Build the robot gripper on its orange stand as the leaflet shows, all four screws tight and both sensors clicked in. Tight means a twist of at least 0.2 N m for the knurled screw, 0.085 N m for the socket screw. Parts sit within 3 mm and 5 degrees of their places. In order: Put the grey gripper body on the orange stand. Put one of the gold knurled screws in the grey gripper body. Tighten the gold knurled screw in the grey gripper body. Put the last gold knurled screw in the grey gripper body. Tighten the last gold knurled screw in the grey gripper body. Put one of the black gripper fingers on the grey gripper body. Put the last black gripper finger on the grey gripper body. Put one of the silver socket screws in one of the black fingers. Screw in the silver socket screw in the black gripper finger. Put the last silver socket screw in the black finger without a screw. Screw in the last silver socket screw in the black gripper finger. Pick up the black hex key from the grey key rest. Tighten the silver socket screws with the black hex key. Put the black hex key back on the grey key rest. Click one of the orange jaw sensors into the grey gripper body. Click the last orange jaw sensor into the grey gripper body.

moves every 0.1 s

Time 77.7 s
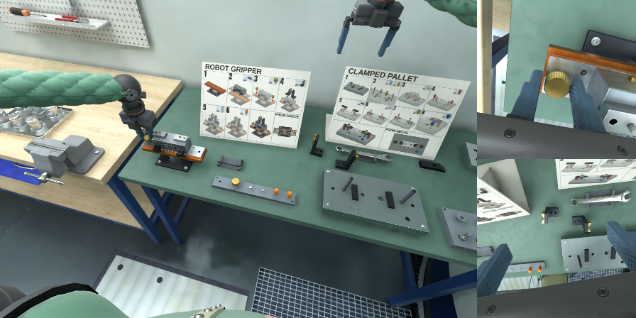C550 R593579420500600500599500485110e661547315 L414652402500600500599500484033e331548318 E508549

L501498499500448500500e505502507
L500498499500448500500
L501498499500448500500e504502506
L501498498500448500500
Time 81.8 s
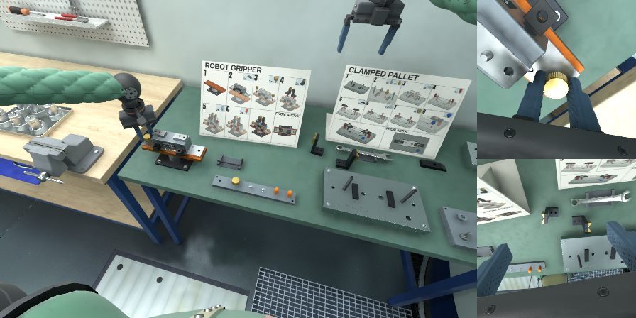C550 R593577420500600500599500485110e660546315 L414652402500600499405500467026e332546319 E508549

L500498500501511500500e506498508
L500498500501511500500
L500498500500511500500
L500498499500511500500
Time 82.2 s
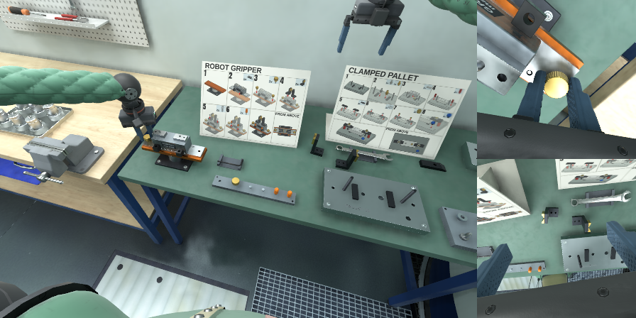C550 R593578420500600500599500485110e660546315 L414652402500600499401500484026e332546319 E508549

L500498499501511500500
L500498499501511500500
L500498498500511500500
L501498498500509501500
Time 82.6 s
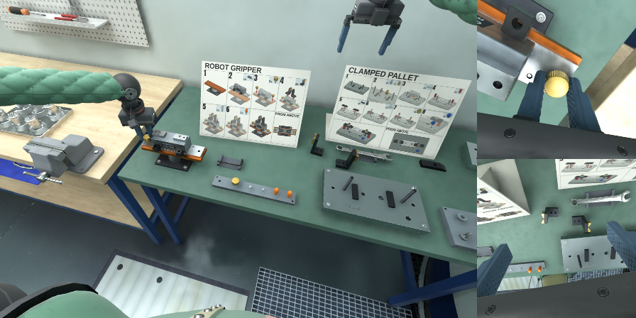C550 R593578420500600500599500485110e660546315 L414652402500600500400500499026e332546318 E508549

L501498498500506501500
L501498499500500500500
hold
hold
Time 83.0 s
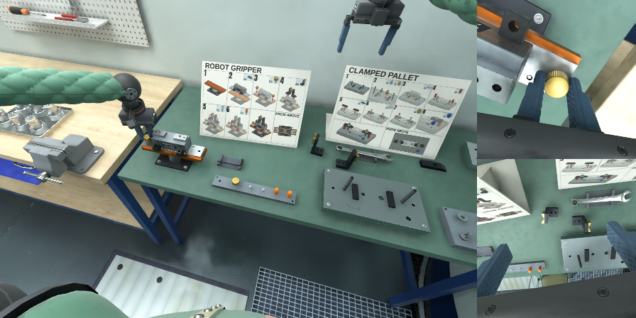C550 R593578420500600500599500485110e661546315 L414652402500600500400500503025e332546319 E508549

hold
hold
L501498499500502500500
L501498499500505500500
L501498499500508500500
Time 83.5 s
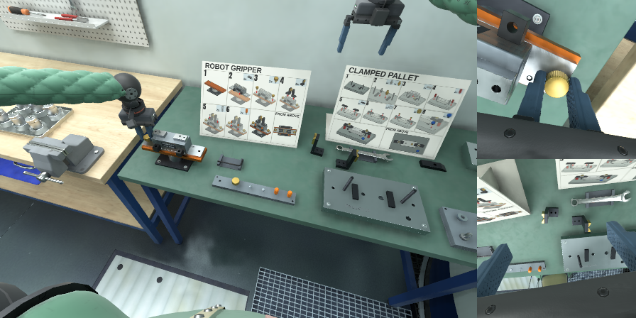C550 R593578420500600500599500485110e661546315 L414652402500600500400500506026e332546319 E508549

L501498498500509500500
L501498498500509500500
L501498498500508500500
hold
